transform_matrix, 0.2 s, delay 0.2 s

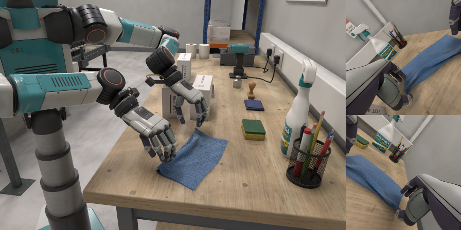R 462 191 955, 19 10 -98, 87 43 22, 42, tips 15 19 122, 21 76 123, 4 76 123, -12 76 119, -28 78 107. L 364 372 954, 7 3 -100, -89 -45 -8, 42, tips 15 -19 122, 21 -76 123, 4 -76 123, -13 -77 119, -28 -78 107. Camera 919 -110 1319, -73 54 -42, 59 81 0
right matrix: -0.446 0.874 0.195 0.462 0.895 0.435 0.099 0.191 0.002 0.218 -0.976 0.955; gripper: 0.042; thumb: 0.015 0.019 0.122; index: 0.021 0.076 0.123; middle: 0.004 0.076 0.123; ring: -0.012 0.076 0.119; little: -0.028 0.078 0.107
left matrix: 0.448 -0.891 0.075 0.364 -0.894 -0.447 0.031 0.372 0.006 -0.080 -0.997 0.954; gripper: 0.042; thumb: 0.015 -0.019 0.122; index: 0.021 -0.076 0.123; middle: 0.004 -0.076 0.123; ring: -0.013 -0.077 0.119; little: -0.028 -0.078 0.107

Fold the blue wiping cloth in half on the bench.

right matrix: -0.453 0.878 0.155 0.463 0.891 0.446 0.082 0.192 0.003 0.175 -0.985 0.966; index: 0.021 0.076 0.122; little: -0.027 0.078 0.107
left matrix: 0.448 -0.893 0.035 0.364 -0.894 -0.448 0.012 0.373 0.005 -0.037 -0.999 0.965
